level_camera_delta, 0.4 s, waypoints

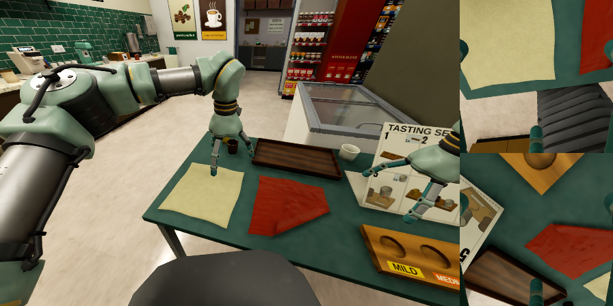R 458 342 257, -8 100 3, -100 -8 -1, 142, tips 0 -82 147, 71 41 147, -71 41 147. L -12 312 385, 0 100 0, 100 0 9, 142, tips 0 82 147, 71 -41 147, -71 -41 147. Base. Head -5 38. Camera 523, 0 62 79, 100 0 0

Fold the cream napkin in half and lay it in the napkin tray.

R485520477502501511500 L500500500 B500500500
